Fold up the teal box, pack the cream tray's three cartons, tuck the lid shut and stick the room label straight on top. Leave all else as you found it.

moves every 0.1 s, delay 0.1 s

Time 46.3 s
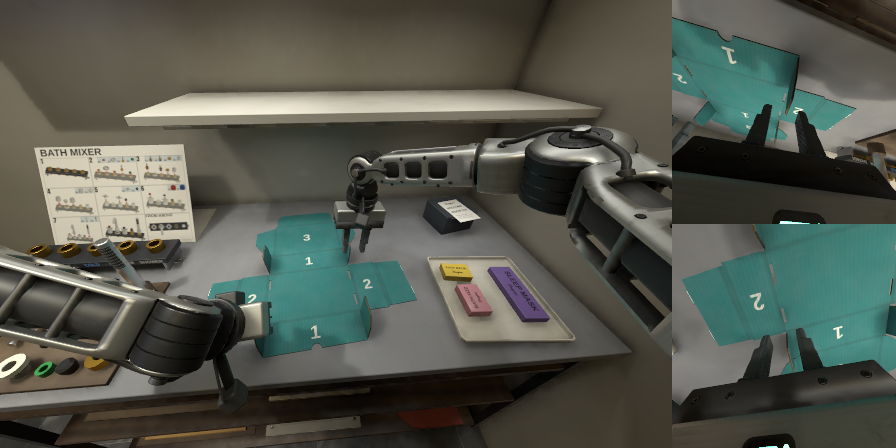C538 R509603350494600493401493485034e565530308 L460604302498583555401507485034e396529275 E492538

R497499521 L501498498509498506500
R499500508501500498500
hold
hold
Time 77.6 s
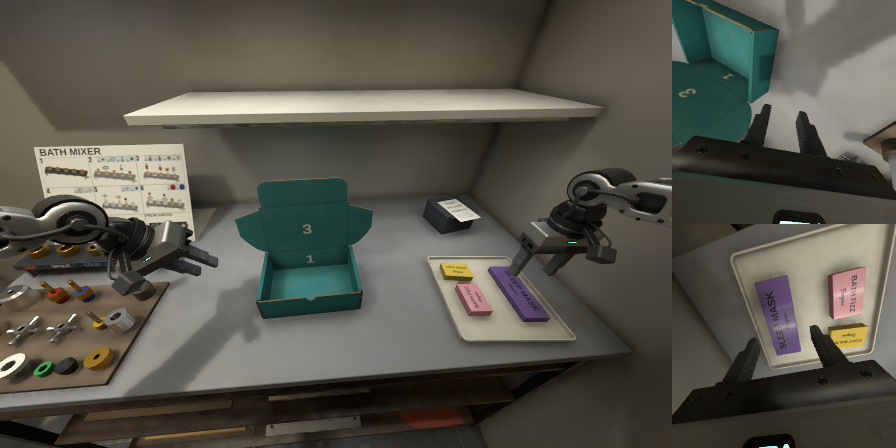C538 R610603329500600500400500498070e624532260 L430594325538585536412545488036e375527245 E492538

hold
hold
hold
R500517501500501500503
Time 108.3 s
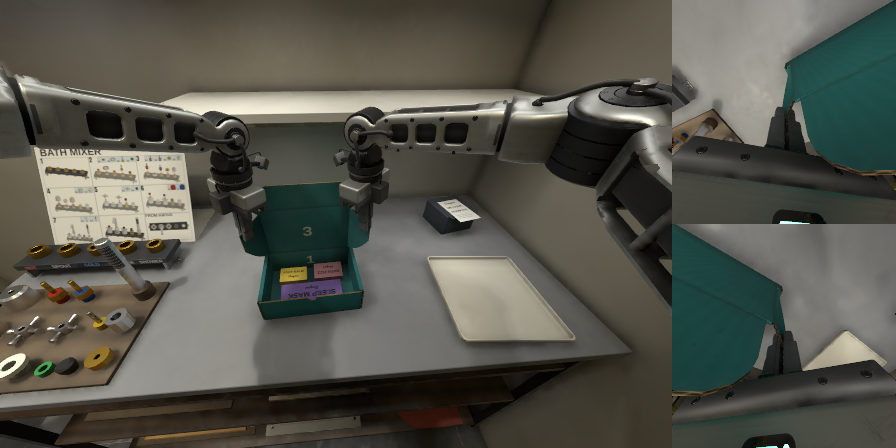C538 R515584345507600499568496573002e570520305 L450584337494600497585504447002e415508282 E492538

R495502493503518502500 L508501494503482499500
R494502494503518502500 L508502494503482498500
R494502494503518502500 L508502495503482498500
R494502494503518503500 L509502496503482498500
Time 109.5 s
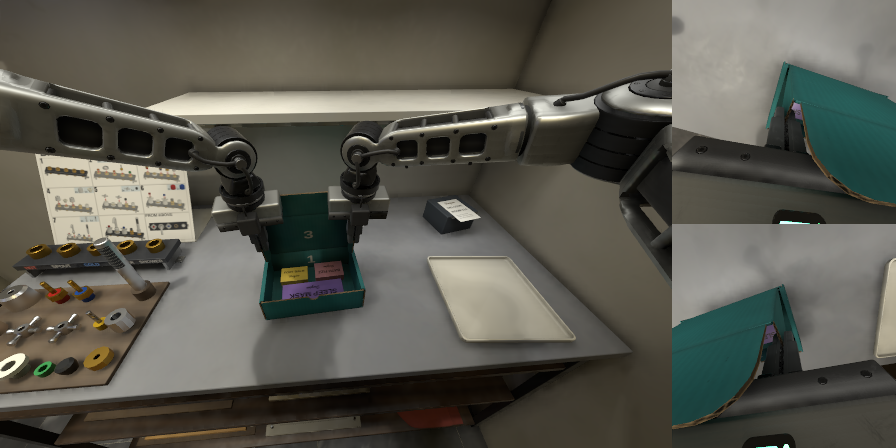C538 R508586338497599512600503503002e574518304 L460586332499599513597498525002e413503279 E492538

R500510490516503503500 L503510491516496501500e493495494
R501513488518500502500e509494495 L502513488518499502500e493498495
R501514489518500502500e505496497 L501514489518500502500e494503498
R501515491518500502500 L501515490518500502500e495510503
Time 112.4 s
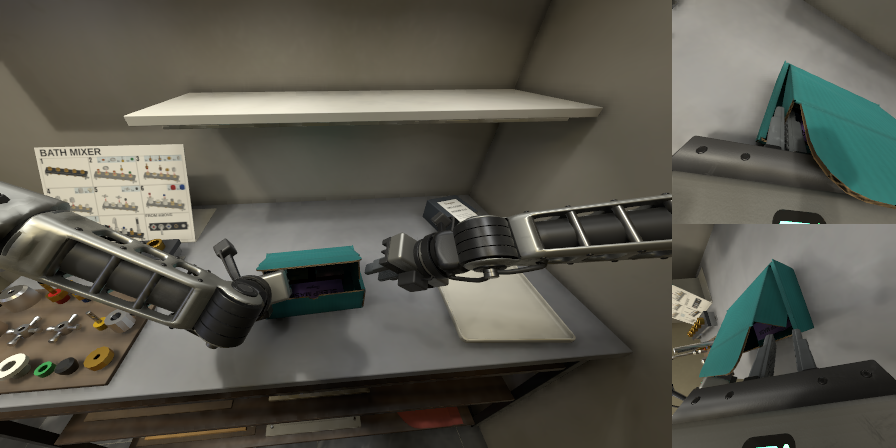C538 R518592320445575538580560497029e612527280 L462602323491567574596486524002e408523283 E492538

R497495499486497517500e509509489
R497495498486497516503e507516491
R497495498486496517500e506521492
R496494498486496517500e504524493 Le499501500
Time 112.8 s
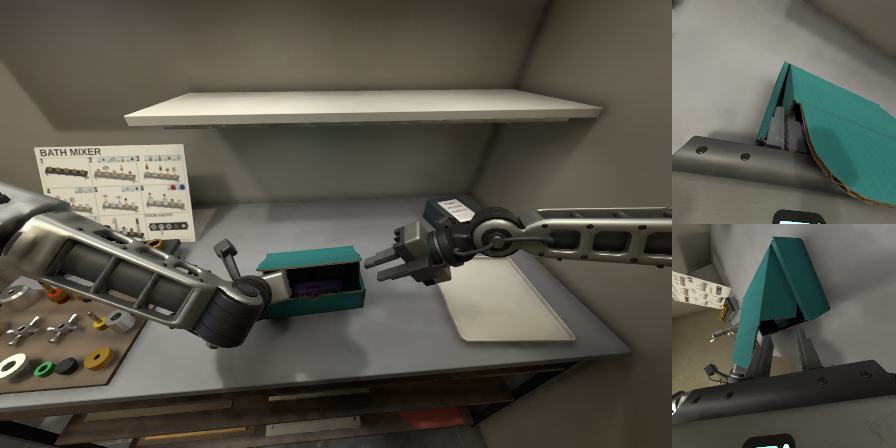C538 R517590320426564520562577485032e616531274 L462602323491567574596486524002e408523283 E492538

R496492498484496519500e502526495
R496490497481495522500e499522499
R496489498480494525505 L500501500
R496486499480495526500
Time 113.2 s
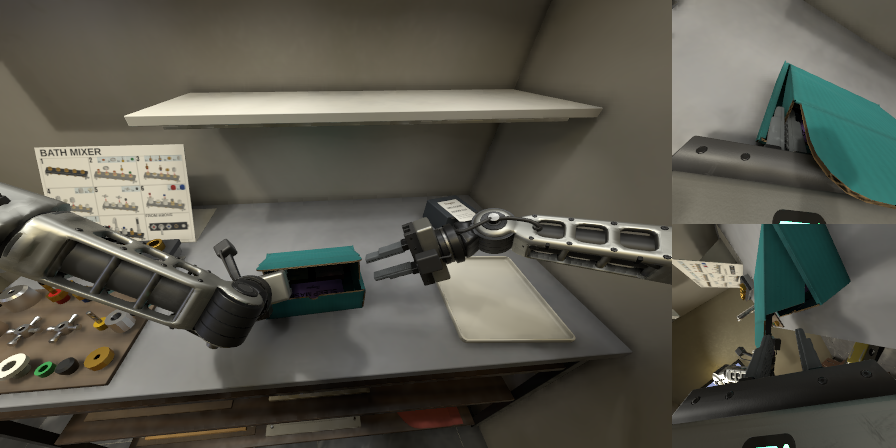C538 R516586319409542501540586467037e617542273 L462602323491567574596486524002e408524283 E492538

R497486500479495525503
R497486500479495525500
R494489500484496520500
R487495499492498510500
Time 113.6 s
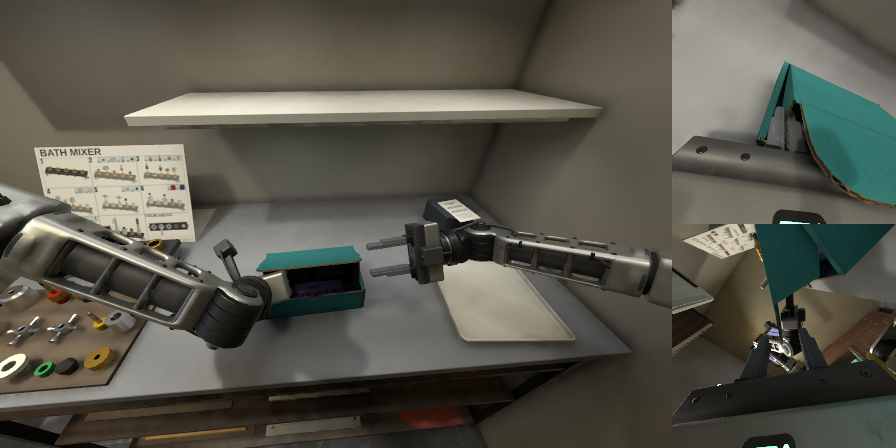C538 R514581319401506487512582444040e614551275 L462602323491567574596486524002e408524283 E492538

R480499497498500502496
R478500496499500500500
R483500497500500500464
hold
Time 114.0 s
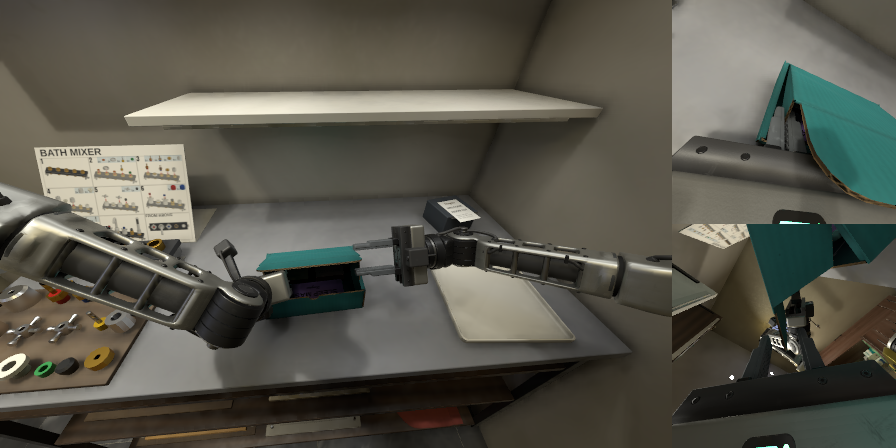C538 R507580318401500485509580440022e610555279 L462602323491567574596486524002e408524283 E492538

hold
hold
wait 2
L500500500500500500512
hold
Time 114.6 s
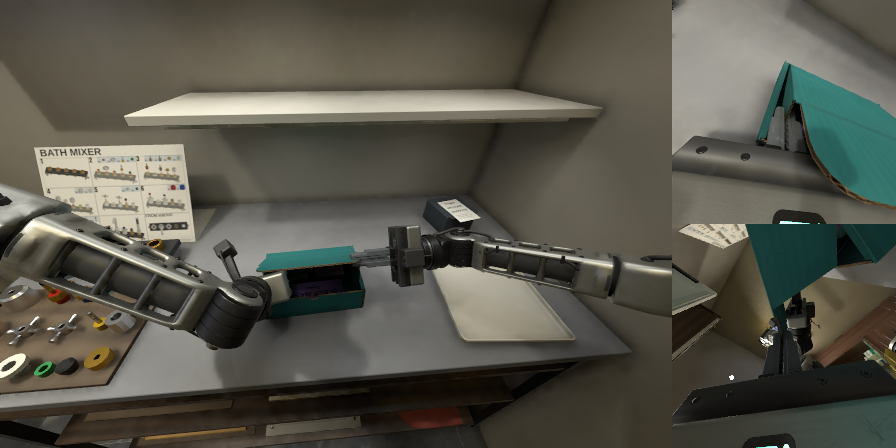C538 R506580318401500486508580441002e609556279 L462602323491567574596486524002e408524283 E492538

hold
hold
L501494493
L503483480e501488498
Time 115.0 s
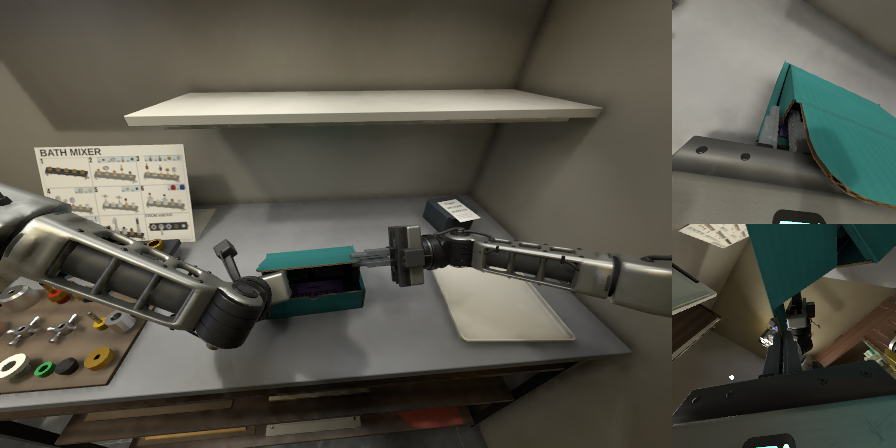C538 R506580318401500486508580441002e609556279 L462602323491567574596487524014e408524283 E492538

L492480475500500499508
L470488481e465496475
L453496492499499500518e443512459
L450498500498500500500e441519448
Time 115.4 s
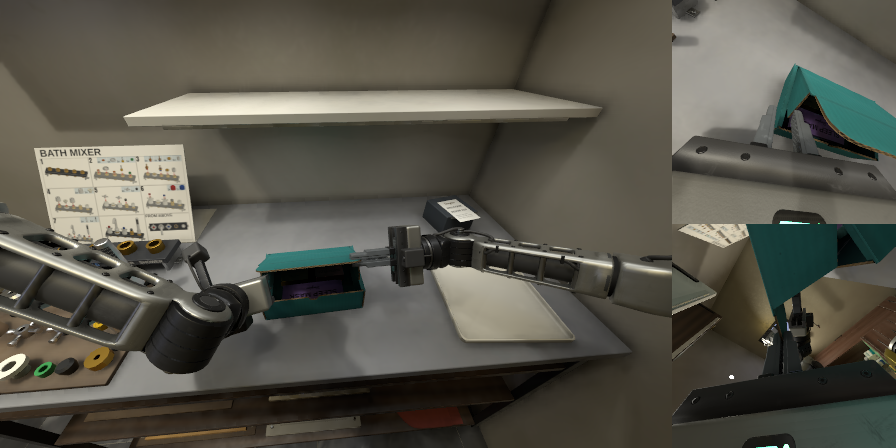C538 R506580318401499486508580441002e609556279 L454596314491567574596486524032e401520278 E492538

L459497514494501501510e455515453
L474496531489503502500e481501476
L489495543485504502512
L502493547483505501500
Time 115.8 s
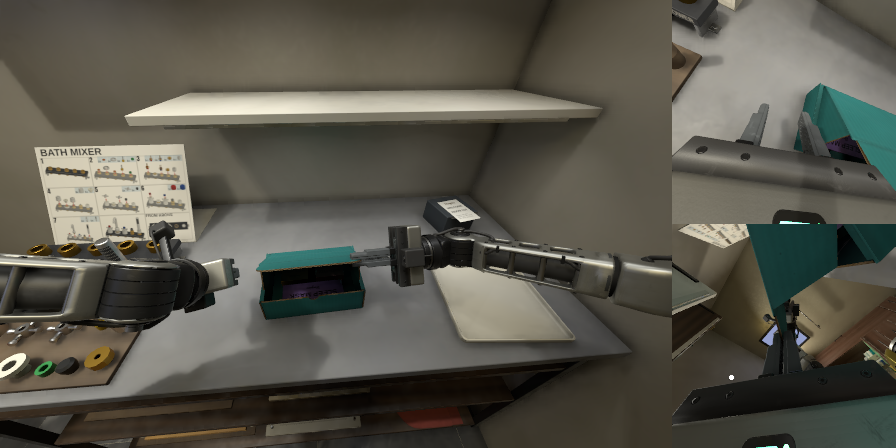C538 R506580318401500486508580441002e609556279 L440595323492575566597490523053e383525261 E492538

L517494542484505501515
L532497533486504501500
L543501527487504501515e546493538
L546502524487504501500
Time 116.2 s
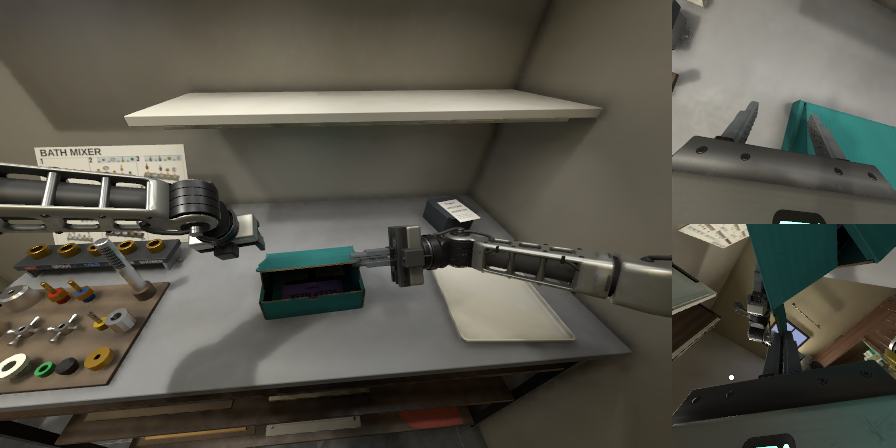C538 R506580318401500486508580441002e609556279 L449593339495588548598496518082e395519272 E492538

L547504523489503501509
L547508522492502501500
L547512522495501500505
L546515521
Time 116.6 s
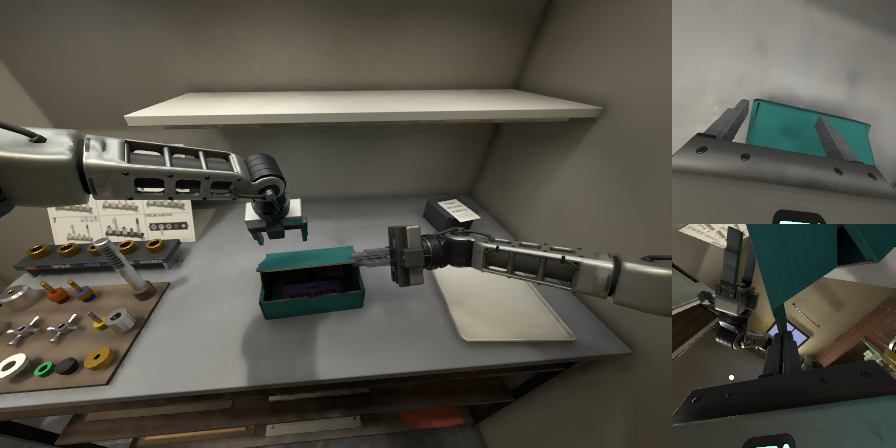C538 R506580318401500486508580441002e609556279 L469595349495594534599500514098e416520286 E492538

L538524519
L525536515
L512539511
L503532506
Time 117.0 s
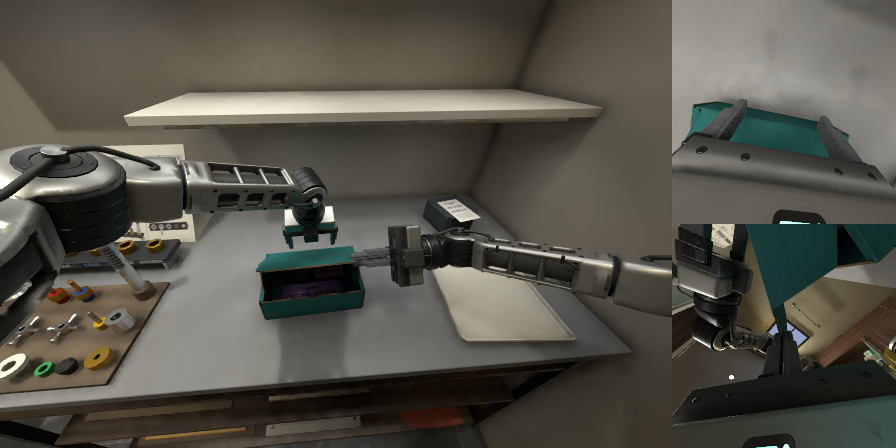C538 R506580318401500486508580441002e609556279 L483607356495594533599500514098e434530292 E492538

L499520503
hold
L499505501
L499505501500500500503
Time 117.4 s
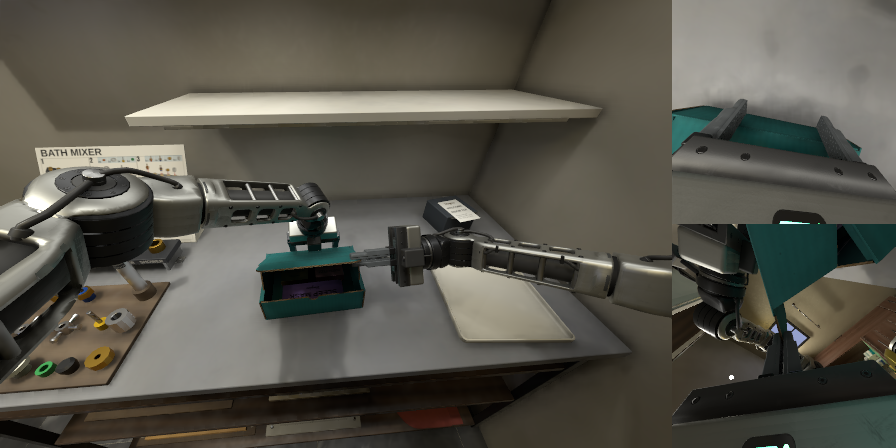C538 R506580318401500486508580441002e609556280 L484613358495594534599500514098e437536293 E492538

hold
hold
hold
hold
R500503499507500500500
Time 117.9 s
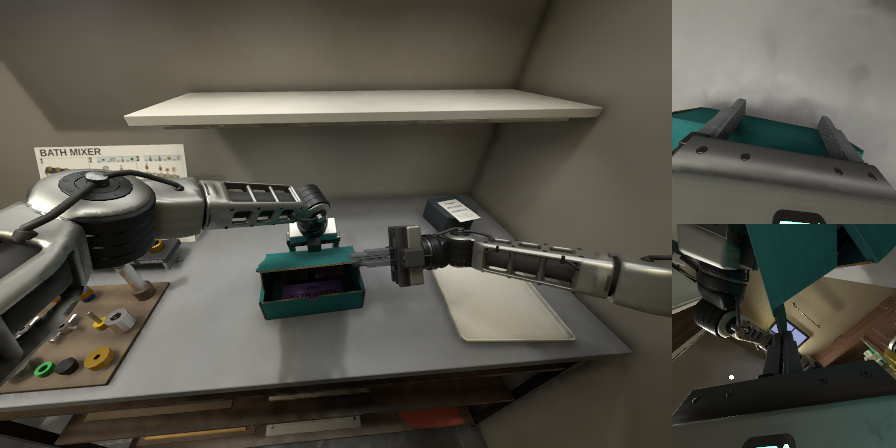C538 R506580318401499485508580441002e609556279 L484614358495594534599500514101e438537292 E492538

R500505498515500501500
R500507497519500502500
R500507498520500502500
R500507498520500502500
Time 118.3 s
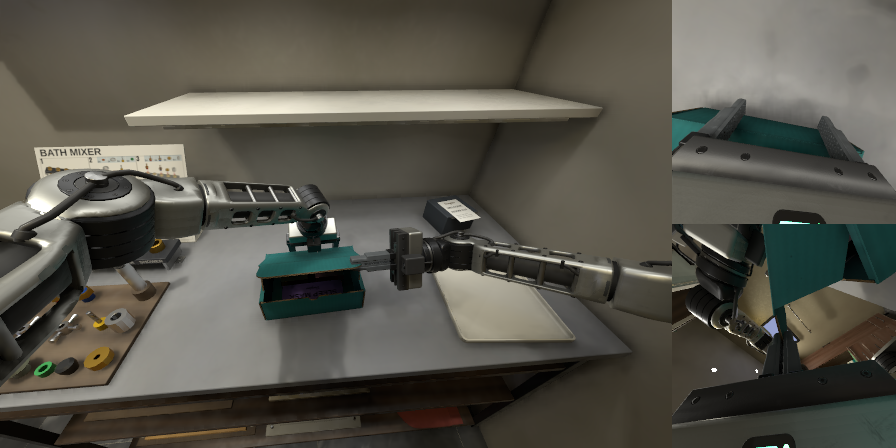C538 R506582317401500485506591458002e609557278 L483614358495594534599500514101e437537292 E492538

R500507499520501503500
R500507499521501503500
R500507500521501502500
R500506501520501502500
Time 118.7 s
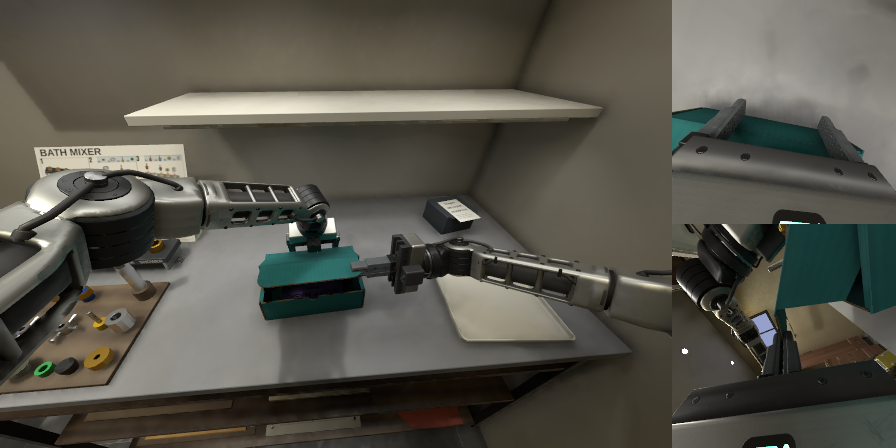C538 R506585316401500485502599485002e609560277 L483614358495594534599500514101e437537292 E492538

R500506502520501503500e498504500
R500507502520501503500
R499507502520501502500
R499507502520501502500
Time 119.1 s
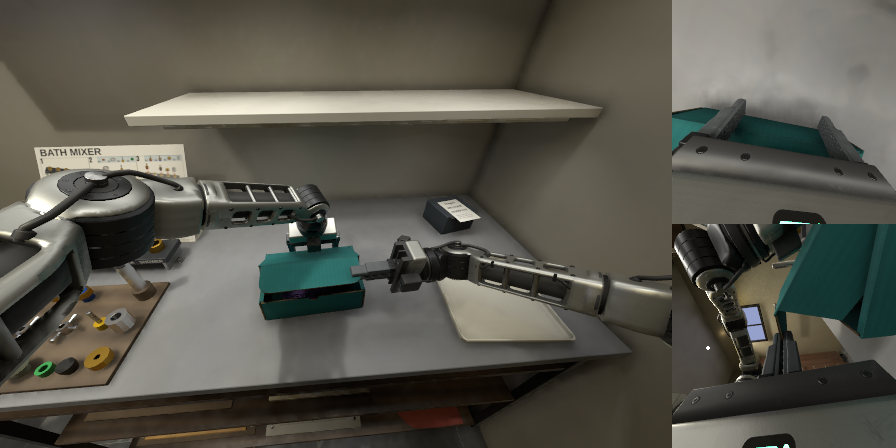C538 R506588316401500485498599514002e608562277 L483614358495594534599500515101e437537292 E492538

R499506503520501503500
R499506503520501503500
R499506504520501503500
R499506504520501503500
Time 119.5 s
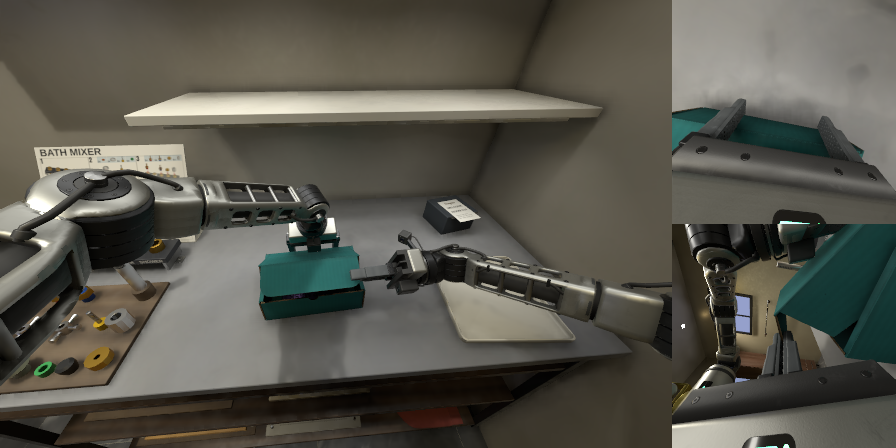C538 R506590317401500485494591541002e607566276 L483614358495594534599500514101e437537292 E492538

R499505504520501503500
R499505505520501502500
R499505505519500503500
R499505505519500503500
